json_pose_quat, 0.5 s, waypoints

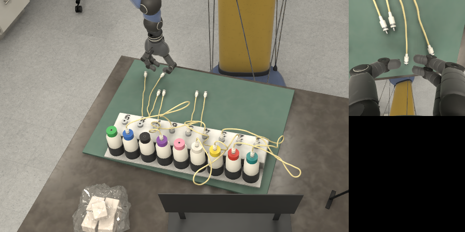R 635 -377 61, 0 1 -100, -43 -90 -1, 26, tips 0 -25 159, 15 24 160, -15 23 160. Base. Camera 2120 -38 1548, -63 -13 -77, -10 99 -8
{"arm": {"position": [0.635, -0.377, 0.061], "rotation": [0.003, -0.976, 0.218, 0.000], "gripper": 0.026, "thumb": [0.000, -0.025, 0.159], "index": [0.015, 0.024, 0.160], "middle": [-0.015, 0.023, 0.160]}, "base": [0.000, 0.000, 0.000]}

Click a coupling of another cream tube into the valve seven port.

{"arm": {"position": [0.640, -0.380, 0.022], "rotation": [0.004, -0.976, 0.218, -0.002], "thumb": [0.000, -0.025, 0.160], "index": [0.015, 0.023, 0.160]}}
